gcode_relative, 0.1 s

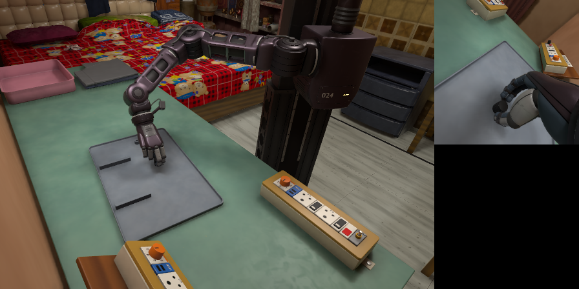R 162 -568 28, 0 0 -100, 92 40 0, 27, tips 13 19 104, 20 59 105, 5 60 105, -8 34 55, -18 33 50. Base. Camera 845 -505 568, -80 15 -58, 15 99 4

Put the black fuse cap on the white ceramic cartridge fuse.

G91 G1 X0.0 Y0.0 Z0.0 A0.0 B0.0 C0.0 S19.9
M100 (thumb) 0.0 1.2 0.0
M100 (index) 0.0 -1.0 0.0
M100 (middle) 0.0 -1.2 0.0
